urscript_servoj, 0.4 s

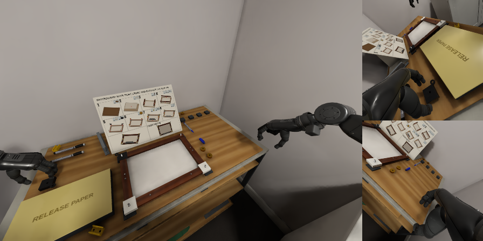R joints 92 73 -80 88 105 -62 -27, 522 -398 135, 0 0 -100, 79 61 1, 51, tips 15 14 124, 24 80 125, 7 80 126, -10 40 66, -22 39 59. L joints 92 86 -94 70 127 -78 -86, 391 565 63, -2 5 -100, -45 89 5, 55, tips 15 -12 124, 24 -82 125, 7 -82 125, -10 -41 66, -22 -39 59. Torso joints 229. Base. Head 0 30. Camera 134 0 533, 81 0 -58, 0 -100 0
servoj([1.6012, 1.2828, -1.4041, 1.5382, 1.8261, -1.0754, -0.4651]) # right
rq_move(119) # right
set_thumb([0.015, 0.014, 0.124]) # right
set_index([0.024, 0.080, 0.125]) # right
set_middle([0.007, 0.080, 0.126]) # right
set_ring([-0.010, 0.040, 0.066]) # right
set_little([-0.022, 0.039, 0.059]) # right
servoj([1.6144, 1.5066, -1.6481, 1.2157, 2.2103, -1.3641, -1.4942]) # left
rq_move(108) # left
set_thumb([0.015, -0.012, 0.124]) # left
set_index([0.024, -0.082, 0.125]) # left
set_middle([0.007, -0.082, 0.125]) # left
set_ring([-0.010, -0.041, 0.066]) # left
set_little([-0.022, -0.039, 0.059]) # left
set_torso([0.229])
set_base([0.000, 0.000, 0.0000])
set_head([-0.0016, 0.5231])

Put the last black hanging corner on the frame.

rq_move(120) # right
set_thumb([0.015, 0.013, 0.124]) # right
set_ring([-0.010, 0.041, 0.065]) # right
set_little([-0.021, 0.039, 0.059]) # right
servoj([1.5712, 1.4968, -1.6650, 1.2198, 2.2354, -1.3153, -1.5247]) # left
rq_move(109) # left
set_thumb([0.015, -0.011, 0.124]) # left
set_base([0.000, 0.000, -0.0005])
set_head([-0.0034, 0.5224])
